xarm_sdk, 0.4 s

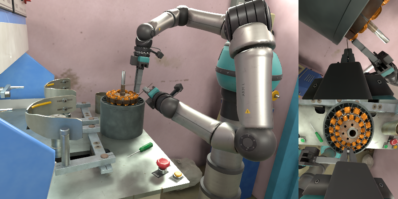R 390 15 999, 7 6 -100, 69 -73 1, 7. L 355 -4 997, 69 -72 0, 48 45 75, 1. Camera 30 806 1218, 34 -90 -29, -92 -38 8
right.set_servo_cartesian([390.3, 15.1, 999.1, 179.6, -5.2, 43.4])
right.set_gripper_position(74)
left.set_servo_cartesian([355.5, -3.9, 997.1, 90.3, 41.2, 44.1])
left.set_gripper_position(12)

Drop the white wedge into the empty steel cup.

right.set_servo_cartesian([390.5, 14.8, 1008.3, 179.5, -5.2, 43.4])
right.set_gripper_position(49)
left.set_servo_cartesian([353.6, -4.6, 1005.2, 90.0, 40.9, 44.0])
left.set_gripper_position(1)
